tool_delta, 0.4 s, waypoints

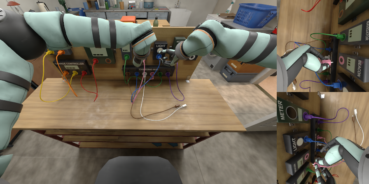R 109 231 426, -67 19 72, 27 96 -1, 13, tips 13 22 104, 13 57 105, 5 37 62. L 24 260 446, 41 41 82, 50 -85 18, 1, tips 14 -29 104, 14 -47 105, 6 -38 53. Base. Head 0 42. Camera 506, 0 76 65, 100 0 0

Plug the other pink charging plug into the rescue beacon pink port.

R483502539508500508499t500501500i500500500m500500500 L506482538500501500499t502483493i503519491m500500500 B500500500
